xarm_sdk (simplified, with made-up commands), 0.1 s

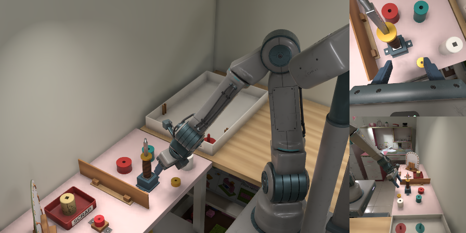R 438 61 109, 48 -13 -87, -25 -97 0, 68. Camera -249 966 1108, 48 -66 -58, -81 -58 -1
arm.set_servo_cartesian([437.8, 60.7, 108.5, 179.9, -30.0, -14.5])
arm.set_gripper_position(522)

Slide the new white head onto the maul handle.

arm.set_servo_cartesian([436.9, -1.2, 101.5, 179.9, -30.0, -17.5])
arm.set_gripper_position(526)
